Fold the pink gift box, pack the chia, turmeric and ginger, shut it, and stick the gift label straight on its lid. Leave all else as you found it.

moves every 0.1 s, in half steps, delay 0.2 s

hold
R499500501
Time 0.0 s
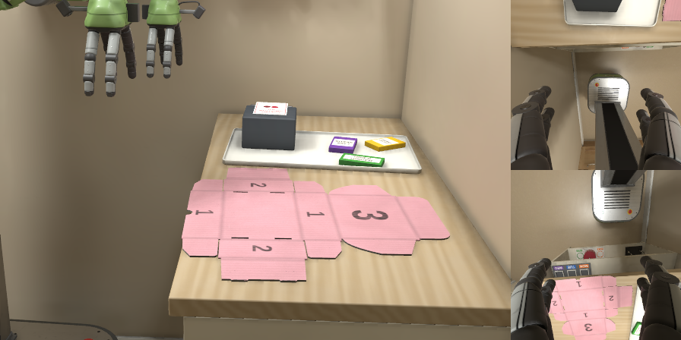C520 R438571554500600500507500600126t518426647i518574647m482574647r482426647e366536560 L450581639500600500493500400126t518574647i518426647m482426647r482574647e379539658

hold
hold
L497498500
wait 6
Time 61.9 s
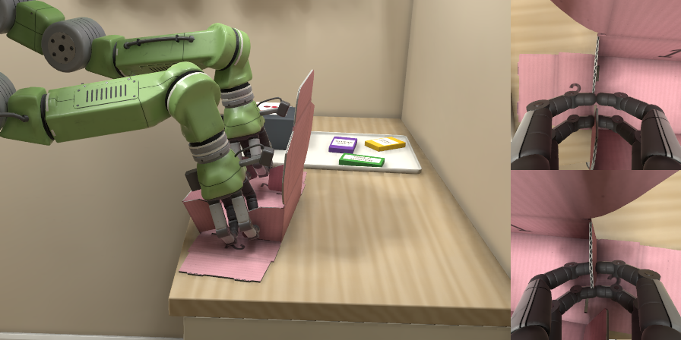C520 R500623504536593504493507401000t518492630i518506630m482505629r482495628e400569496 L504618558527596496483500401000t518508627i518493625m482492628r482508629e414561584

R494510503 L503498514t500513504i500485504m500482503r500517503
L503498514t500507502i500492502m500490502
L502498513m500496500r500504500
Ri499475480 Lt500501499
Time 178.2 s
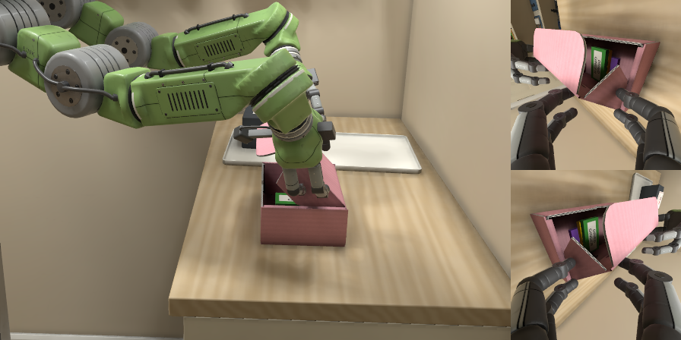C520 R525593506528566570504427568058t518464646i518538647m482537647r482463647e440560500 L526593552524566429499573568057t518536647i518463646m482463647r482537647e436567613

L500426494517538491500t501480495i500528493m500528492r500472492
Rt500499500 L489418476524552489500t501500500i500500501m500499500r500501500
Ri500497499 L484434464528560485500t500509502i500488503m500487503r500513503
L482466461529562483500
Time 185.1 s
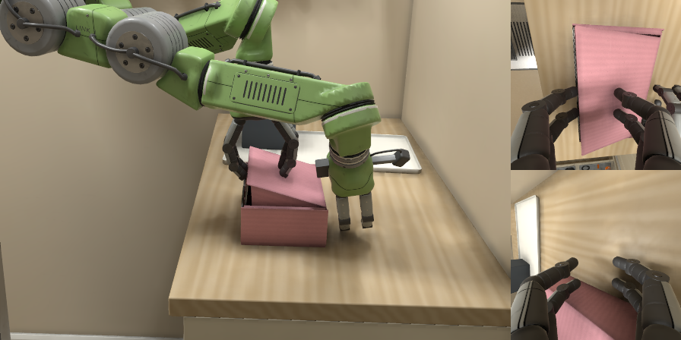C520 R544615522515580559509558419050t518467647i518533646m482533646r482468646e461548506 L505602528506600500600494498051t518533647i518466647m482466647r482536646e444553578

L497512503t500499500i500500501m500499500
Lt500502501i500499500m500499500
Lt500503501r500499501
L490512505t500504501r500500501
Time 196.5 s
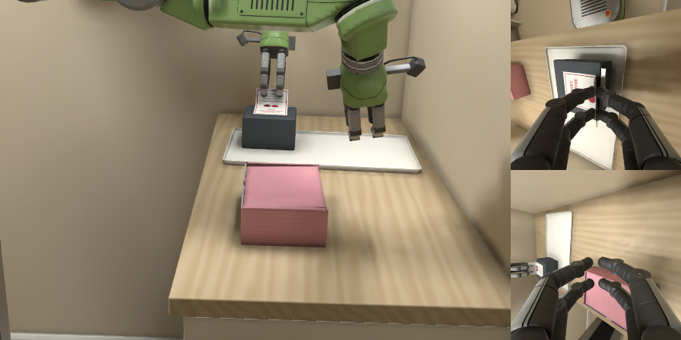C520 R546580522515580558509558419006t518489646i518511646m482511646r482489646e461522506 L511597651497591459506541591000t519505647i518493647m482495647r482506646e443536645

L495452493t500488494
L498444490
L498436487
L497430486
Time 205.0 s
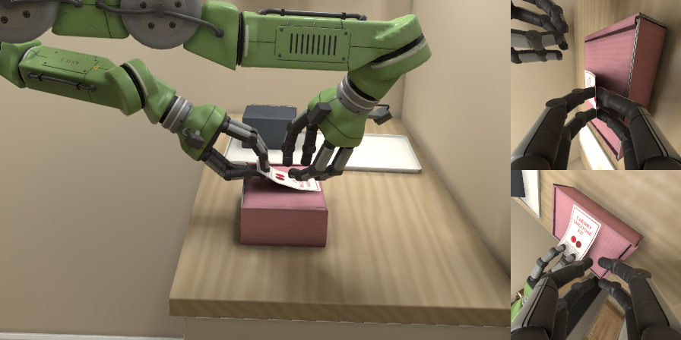C520 R520593505457581540538557427006t518489646i518511646m482511646r482489646e471529472 L505601528586552497448586501000t519505646i518494647m482496646r482507646e381555561

hold
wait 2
L499500499
hold
hold
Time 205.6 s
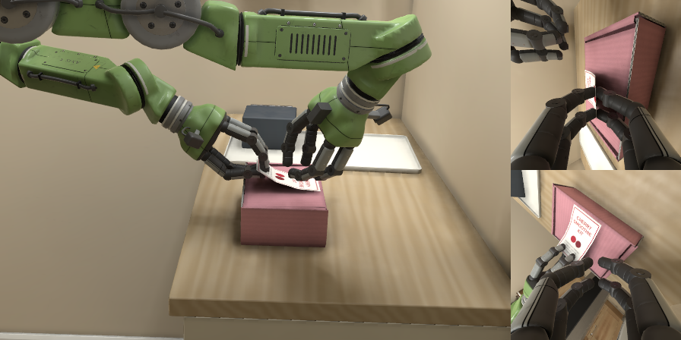C520 R520593505457581540538557427006t518489646i518511646m482511646r482489646e471529472 L505601528586551496449586501000t519505646i518494647m482496646r482507646e381555561

hold
R497508544
R499520586
R499530598
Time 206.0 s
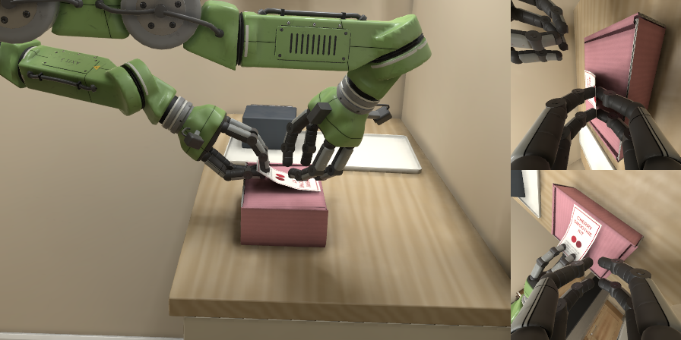C520 R520592505457581540538557427006t518489646i518511646m482511646r482489646e471529472 L505602528586551497449586501000t519505646i518494647m482496646r482507646e381555561

R500534585
R499538557
R498540528
R497536509e505522507 Le501498499
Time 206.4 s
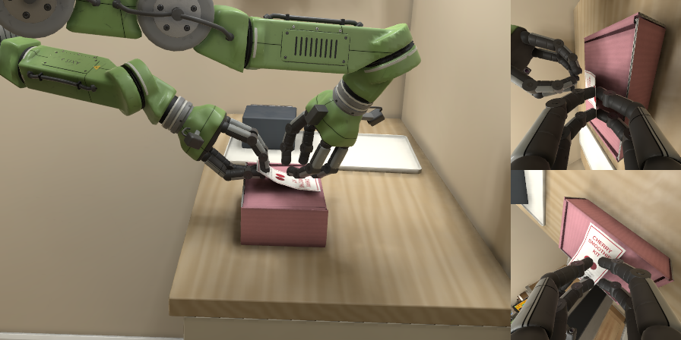C520 R521598523456581540538557427006t518489646i518511646m482511646r482489646e474531480 L505602528586552497449586501000t519505646i518494647m482496646r482507646e381555561

R497528503
R497518500i500503502
Ri500506503
R493512502i500509504m500504502
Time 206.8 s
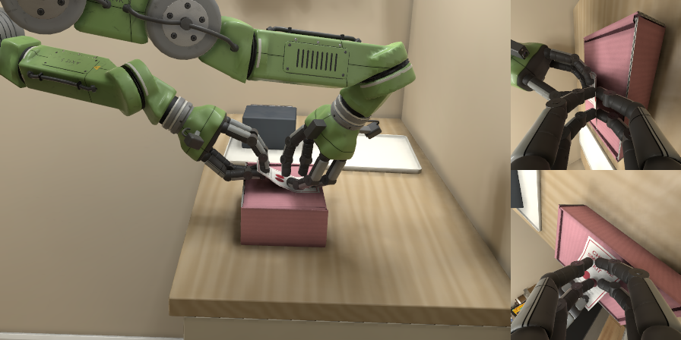C520 R521605526457581540539557427001t518489646i518506644m482509645r482489646e476535482 L505602528586551497449586502000t519505647i518494647m482496646r482507645e381555561

Ri500511504m500505502
Ri500512505m500506503 Lt500490496i500512495m500513494r500489495
Ri500514505m500507503 L500496500t500497498i500504498m500504498r500496498
Ri500515505 L501492501t500501500i500499500m500499500r500501500
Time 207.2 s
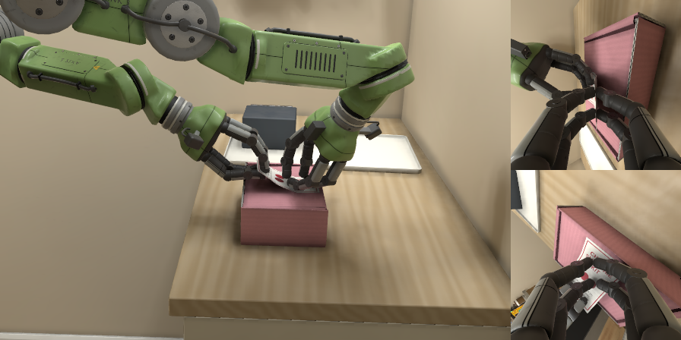C520 R521605526458581540539556427000t518489646i518504644m482507645r482489646e476535481 L505602528586551497449586502000t519505647i518494647m482496646r482507645e382555561

Ri500516506m500508503 L503488500t500501500i500499500m500499500r500501500
Ri500518506 L503484500t500501500i500498500m500498500r500502500
Ri500519507m500509504 L500480500t500501500i500497500m500498500r500502500
Ri500520507 L492474500t500505499i500494500m500493500r500505500
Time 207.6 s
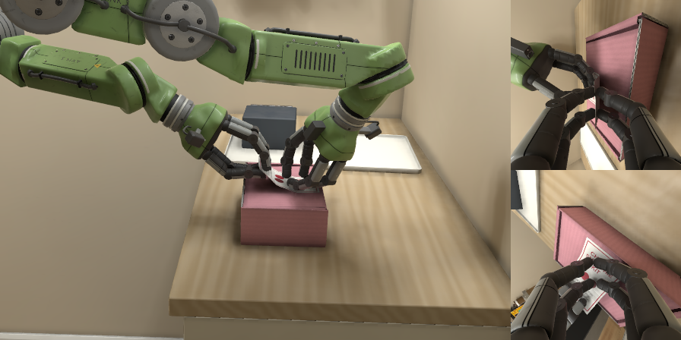C520 R521605526458581540539556427000t518489646i518504644m482508645r482489646e476535481 L505600528586551497449586502000t519508648i518493647m482494647r482509646e382554560

Ri500522507m500510504 L477472501t500510498i500490500m500488500r500510499
Ri500523506m500511504 L462470500501500501500t500499497i500499500m500498500r500501498
Ri500525507m500512504 L443470499500500511500t500499496i500496500m500496500r500503498
Ri500526507 L432470500500498524500t500503497i500493500m500492500r500507498
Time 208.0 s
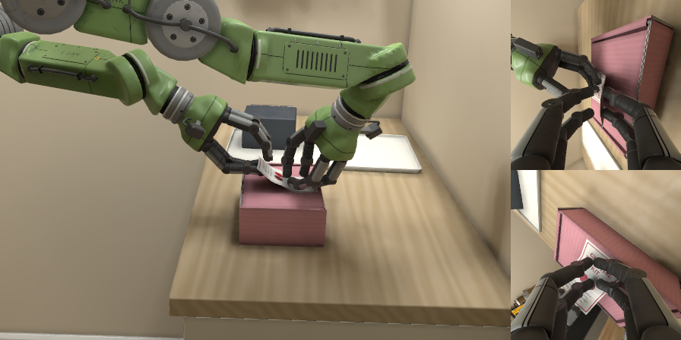C520 R521605527458581541539557427000t518489646i518504644m482508646r482489646e476535482 L504597528586552497448586502016t518519649i518487647m482488647r482519648e381553561

Ri500527507 L431474498501496531500t500512497i500486500m500486500r500516499
Ri500527507e501502501 L438478500501496531500t500519498i500483500m500483500r500522499e486484512
Ri500527507m500506502 L462488500501498520500t500523498i500482499m500482500r500526498e492496506
Ri500528507m500505502 L486496501500498508500t500525498i500482499m500481500r500528497e499500501
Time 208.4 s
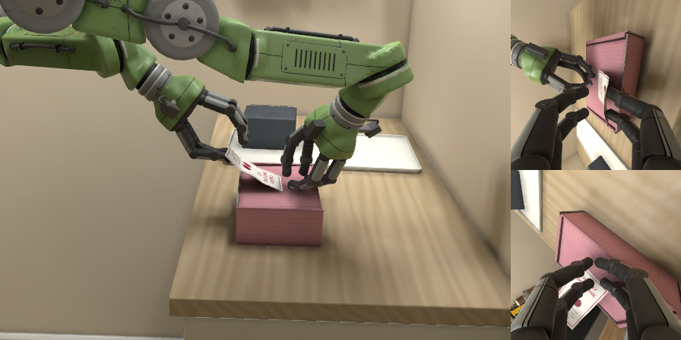C520 R521605527458581541539557428002t518489646i518507645m482514648r482489646e476535482 L491591528578563498437578501028t518523645i518479647m482479647r482526645e374548564

Ri500529507 Lt500525499i500482500m500481500r500528497e503498500
Ri500530507m500504501 Lt500524498i500481500m500481500r500527496
Ri500531507 Lt500520498i500485500m500485499r500522496
Ri500532507m500503501 Lt500512499r500513498
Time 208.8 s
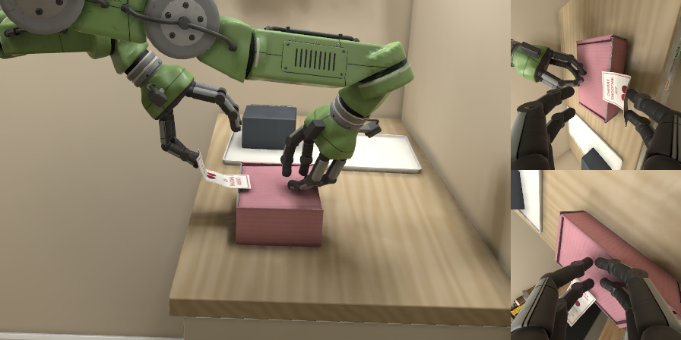C520 R521605527458581541539557428002t518489646i518507645m482514648r482489646e476534482 L486590528572569499431572500081t518554643i518457647m482457647r482559643e373547565

Ri500533507 L501502499t500504501m500496500r500504501
Ri500534507m500502500 L504502498t500497502i500498500r500496503
Ri500535507m500501500 Lt500493503r500492504
Ri500536507 L501500499t500485504i500507501m500508501r500485506
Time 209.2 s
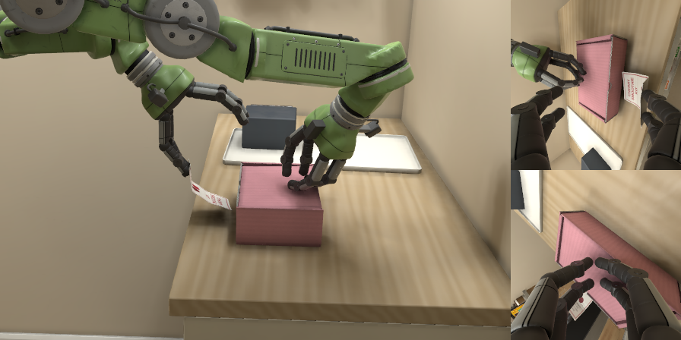C520 R521605527458581541540557428002t518489646i518507645m482514648r482489646e476534482 L486590528572569499431572500115t518574642i518443647m482443646r482580641e374547565

Ri500537507 Lt500483504i500511501m500511501r500483506
Ri500538507m500499500
R493506490 Li500505500r500492502
R492492485i500539507m500498499 L499504499500500503500t500497500r500496500e501506499
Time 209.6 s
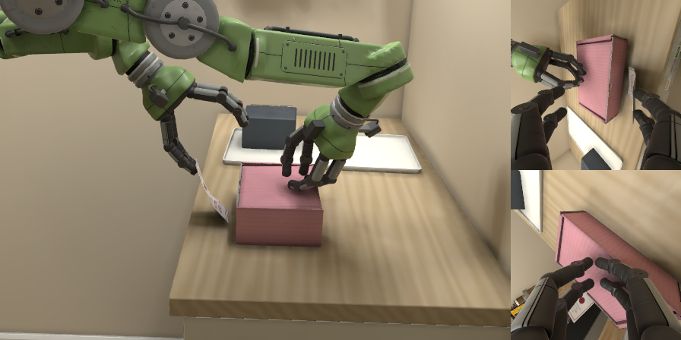C520 R521605527458581541540557428002t518489646i518507645m482514647r482489646e476534482 L487590528572569499431572500096t518559646i518448647m482448647r482566647e374547565

R491478462i500538506m500498499 L497506497t500497500i500502500m500503500r500496500e501512499
R487466431497500503500e482496470 L496506499500500503500t500495499i500504499m500505499r500495499e501514499
R487458409i500524502 L494504497500500503500t500493499i500507499m500507499r500493499
R486454400i500511500m500499500 L494506497502500504500t500492499i500509499m500509499r500491499
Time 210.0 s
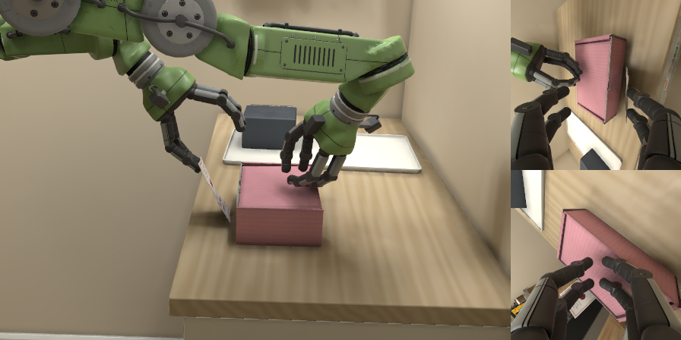C520 R521602525458581541539557428016t518489646i518521650m482512647r482489646e474533480 L486591528571570499430571500083t518552647i518453648m482453648r482557649e374549565

R490460423500498503500i500485498 L494506497t500491500i500511499m500511499r500489499
R493478461i500472496 L494506500500500503500t500490499i500512498m500512498r500488499
Ri500473495 L494506503t500487499i500515498m500515498r500485498
Ri500483496 L496506504499500504500t500489499
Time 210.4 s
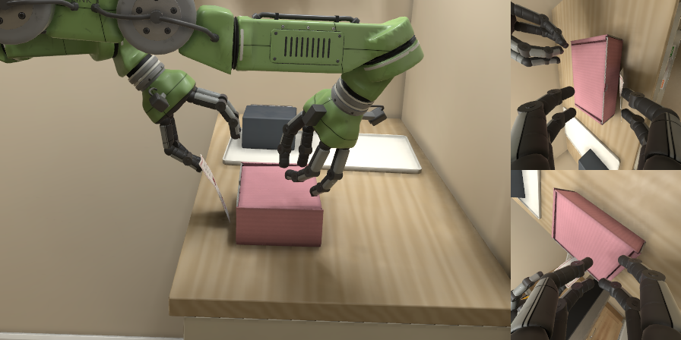C520 R519593507458581541539557428034t518489646i518539652m482511647r482489646e470531472 L486592528570572500428570501064t518542646i518463646m482463646r482547647e374550565

L496508502i500507500
L496506499500500503500t500496500m500503500r500496499
L493506499500500503500i500501501m500501501r500498500
L493506499500500503500t500498501r500500501
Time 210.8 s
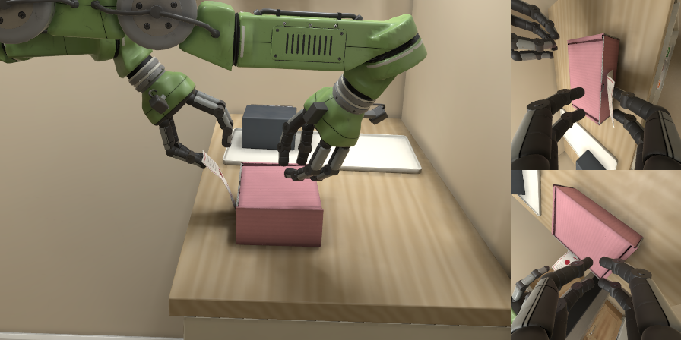C520 R519593506457581540539557428008t518489646i518512647m482511647r482489646e470530472 L485594528568573499427568500036t518529645i518477645m482477645r482533646e374550565

L494506500500500503500m500499501
L494506500500500503500m500500501
L496506502500498503500
L494506500500498503500i500499501
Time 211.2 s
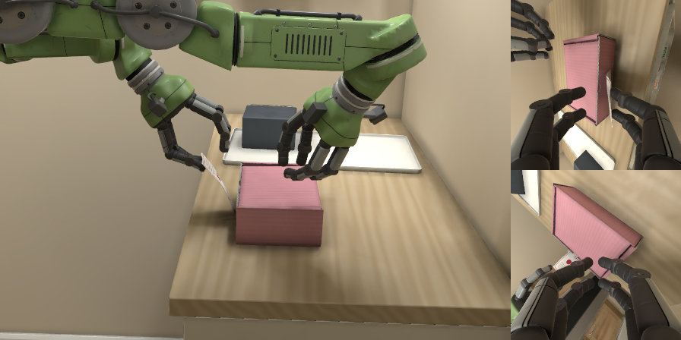C520 R519592505457581540539557428007t518489646i518512647m482511647r482489646e470530472 L484595528566575499425566500033t518526646i518477645m482478646r482532646e374550565

L494504500500500503500r500501500
Lm500499500
hold
Lt500501500
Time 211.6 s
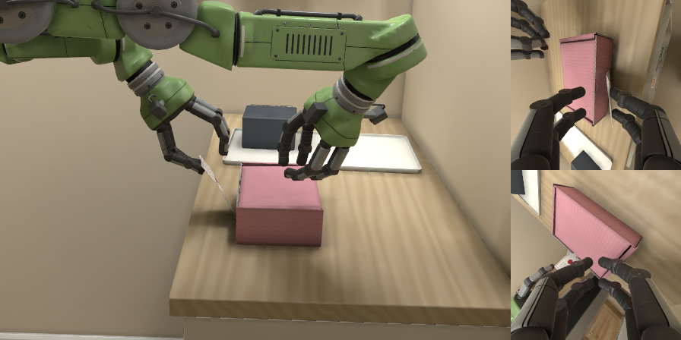C520 R519593505457581540539557428007t518489646i518512647m482511647r482489646e470530472 L484597528565576500424565500034t518526646i518477646m482478646r482532646e375550565

hold
hold
hold
L497498500
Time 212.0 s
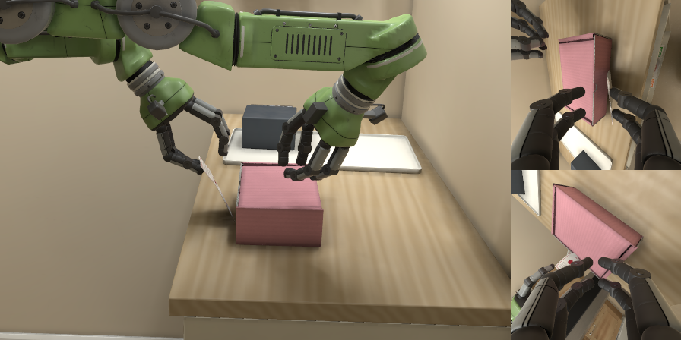C520 R519593505457581540539557428007t518489646i518512647m482511647r482489646e470530472 L483597528564576500424564500035t518527646i518476646m482477646r482533646e375550564

hold
L496498502
hold
L497498500
Lt500498500i500502500m500502500r500498500
L496500499t500496500i500504499m500504499r500495500
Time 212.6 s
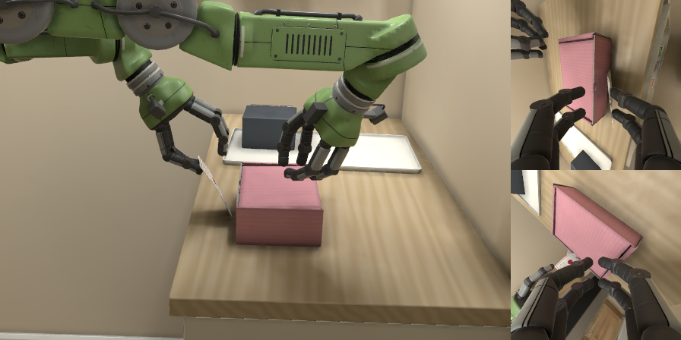C520 R519593505457581540539557428007t518489646i518512647m482511647r482489646e470530472 L483597528564577500423564500035t518527646i518476646m482477646r482533646e374549565

L494504500500500503500t500496499i500505498m500505498r500494499
L492506500t500496499i500505499m500506499r500494499
L492504500t500497499i500504499r500495499
L492504500t500497500i500503500m500503500
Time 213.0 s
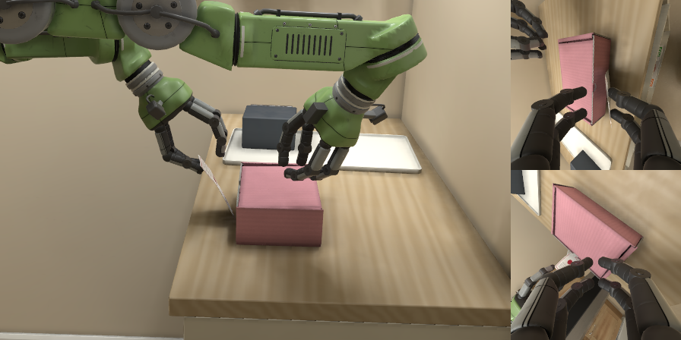C520 R519593505457581540539557428007t518489646i518512647m482511647r482489646e470530472 L483597528564577500423564500028t518523646i518480646m482480645r482529646e374549565

L493504499500500503500t500497500i500503500m500503500
L493504499i500503500r500498500
L492504500t500498500i500503500m500503500r500497500
L492506500t500498500r500497500
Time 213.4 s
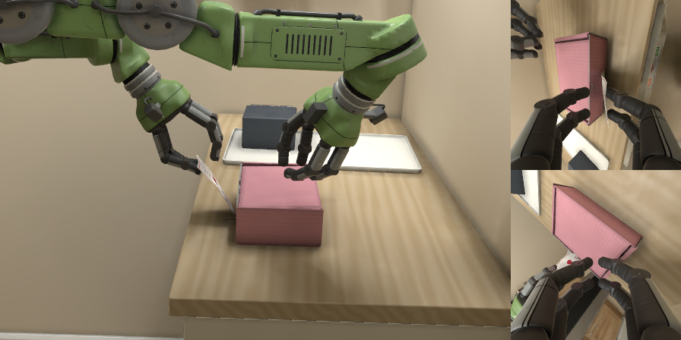C520 R519593505457581540539557428007t518489646i518512647m482511647r482489646e470530472 L481598528563578500422563500020t518519645i518484645m482484645r482525645e374549565

L492506500500500503500t500498500i500502500m500502500r500497500
L492504500t500498500i500502500m500502500r500497500
L493504502t500498500i500503499m500502499
L492504500500500503500t500498500m500503499r500498499
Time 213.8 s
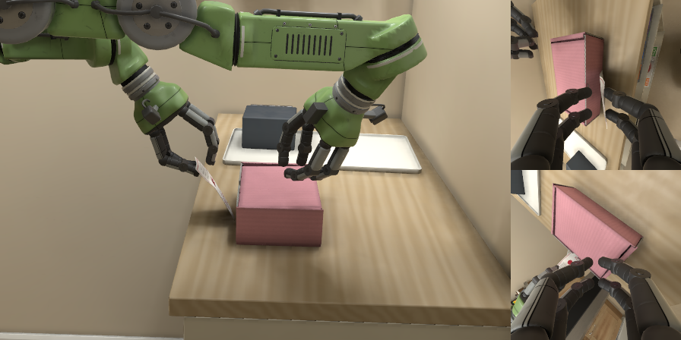C520 R519593505457581540539557428007t518489646i518512647m482511647r482489646e470530472 L480599528562579500421562500014t518517645i518487645m482487645r482522645e374549565

L492504500t500498500i500502500r500498499
Li500502500m500502500
L497502500r500498500
Lt500499500i500502500m500501500r500498500
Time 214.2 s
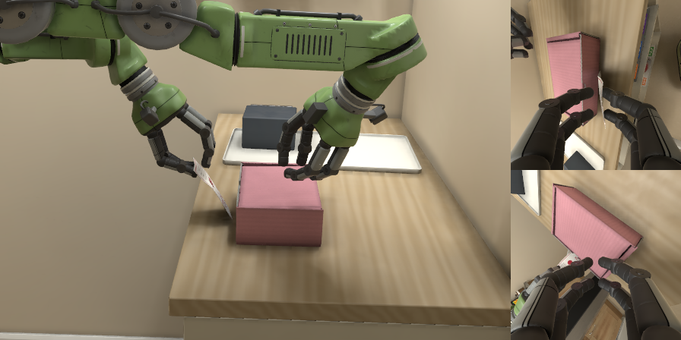C520 R519593505457581540539557428007t518489646i518511647m482511647r482489646e470530472 L479600528560580500420560500009t518514645i518489644m482490644r482519645e373549565

Lm500501500
Lt500499500m500502500
Lt500498500i500501500r500498500
Li500503499m500503499r500497499
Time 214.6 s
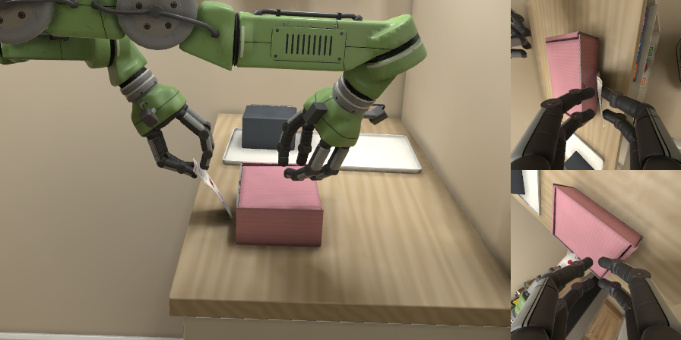C520 R519593505457581540539557428007t518489646i518511647m482511647r482489646e470530472 L479601528560580500420560500006t518513645i518491644m482491644r482518644e373549565

Lt500497499m500503499r500496499
Lt500497499i500504499m500504499r500495499
Lt500497499i500504499m500504499
L496500499t500497499r500497499
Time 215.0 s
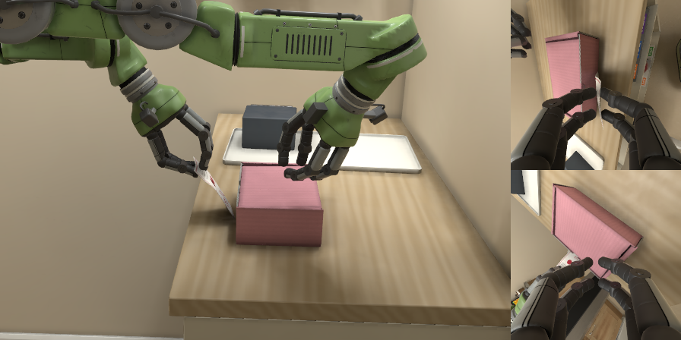C520 R519593505457581540539557428007t518489646i518512647m482511647r482489646e470530472 L479601528560580500420560500002t518511645i518494644m482494644r482515644e373549565

Lt500496499i500504499m500504499r500497499
L496500502i500505498r500497499
Lt500495499i500506498m500504499r500495499
Lt500494498i500507497r500494498
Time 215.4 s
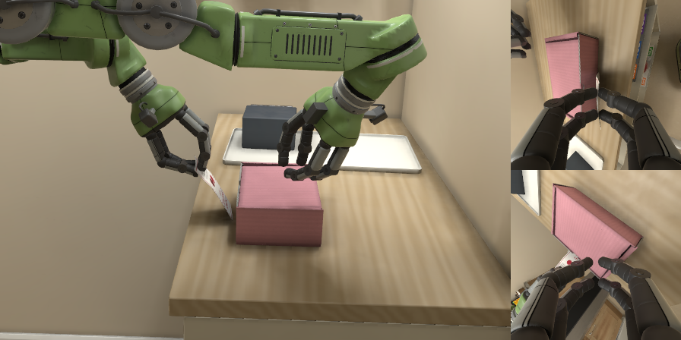C520 R519593505457581540539557428007t518489646i518511647m482511647r482489646e470530472 L479601528560580500420560500000t519509645i518495644m482497643r482512643e373549566

L497498500i500508497m500505498
Lr500494498
hold
Lt500494497r500493497
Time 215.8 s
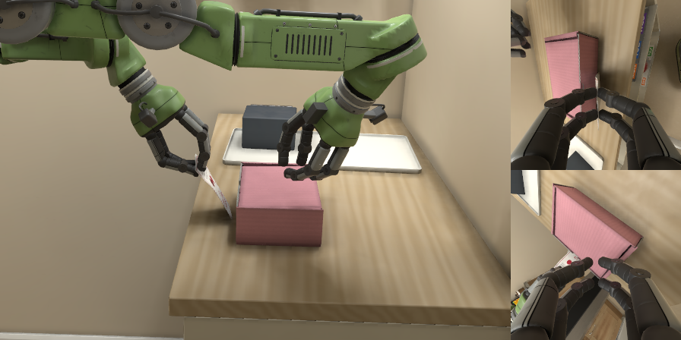C520 R519593505457581540539557428007t518489646i518511647m482511647r482489646e470530472 L478601528560580500420560500000t519508645i518495644m482498644r482511643e373549566

L497496500t500493497m500506498
L496476499500500497500i500509497r500493497
Re501498501 L494454497500500494500i500509496m500506497e495506506
L494444497500500494500t500492497m500506497r500492497
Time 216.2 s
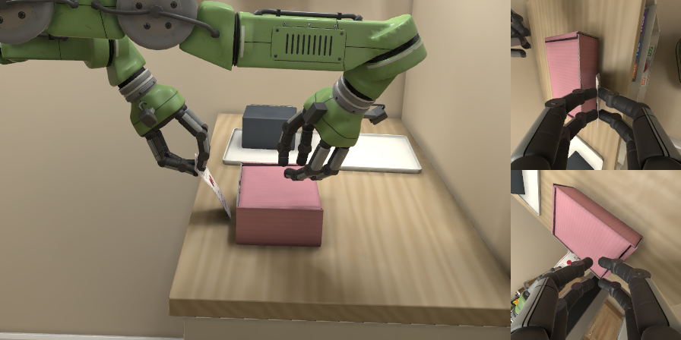C520 R519593505457581540539557428007t518489646i518512647m482511647r482489646e470530472 L478601528560580500420560500000t519508645i518495644m482498644r482511643e373549566

L493444499500500494500t500491496i500510495m500507497r500491496
R500498500 L503448500500500489500
L514460499501500482500
L531474499500500473500
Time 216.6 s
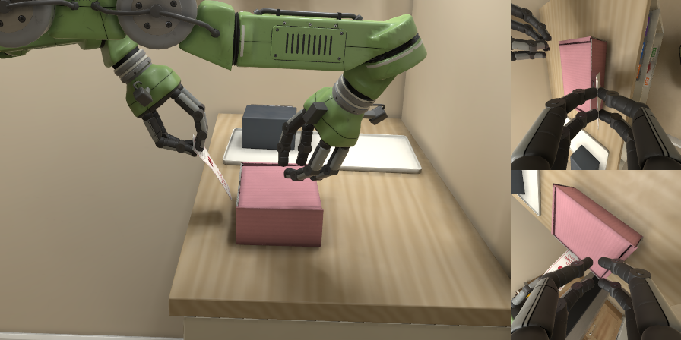C520 R519592505457581540539557428007t518489646i518511647m482511647r482489646e470529472 L477590528563577500423563500000t519507645i518495645m482498644r482511643e371549567

L545484498500500465500
L552492499500500462500
L554500501500500465500
L557512501500500467500
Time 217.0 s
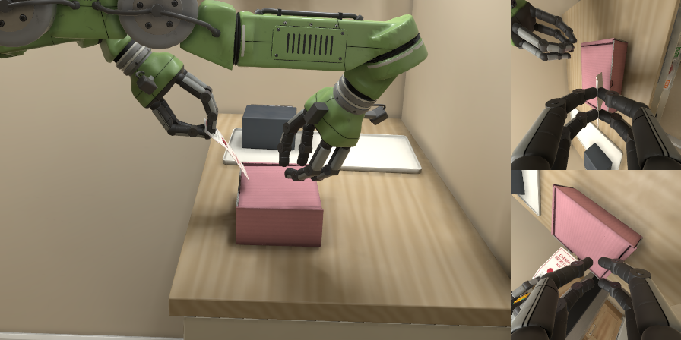C520 R519593505457581540539557428007t518489646i518511647m482511647r482489646e470529472 L484584528576565500435576500000t519507645i518496645m482498644r482510643e371550568

L561522499500500473500
L564530499500500476500t500491495m500506497r500490495
L558528499499500477500
L535518500
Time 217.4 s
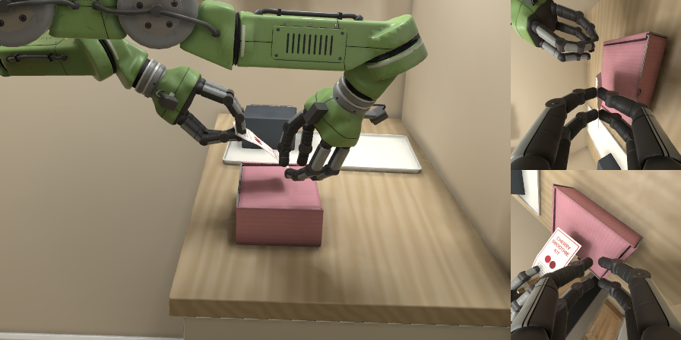C520 R519593505457581540539557428007t518489646i518511647m482511647r482489646e470529472 L497585528588547500453588500000t519507645i518496645m482498644r482510643e374556565

hold
hold
hold
hold
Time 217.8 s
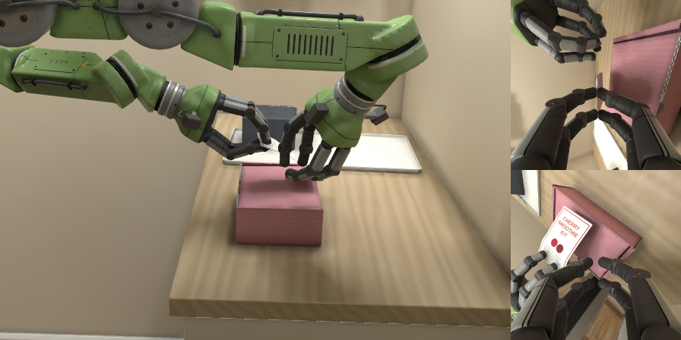C520 R519593505457581540539557428007t518489646i518511647m482511647r482489646e470529472 L505589528593538500462593500000t519507645i518495645m482498644r482510643e378560562

L499520501500500506500
L497540500500500511500t500490495i500509496m500505498
L494546500501500514500
R497498500 L492538500501500514500
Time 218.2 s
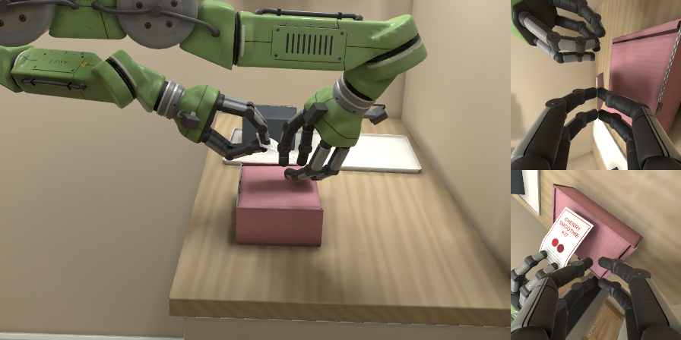C520 R519593505457581540539557428007t518489646i518511647m482511647r482489646e470529472 L505590528592539500461592500000t519507645i518495645m482498644r482510643e378560562

L486530501501500514500
L482522499499502513500
L486514501
L493504502500500503500
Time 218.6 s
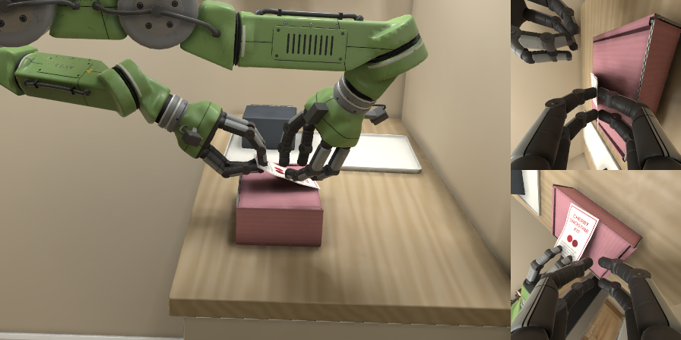C520 R519593505457581540539557428007t518489646i518511647m482511647r482489646e470529472 L504599528588548500452588500000t519507645i518495645m482498644r482510643e380560562

hold
hold
L499500501499506501500
L500500503499514501500
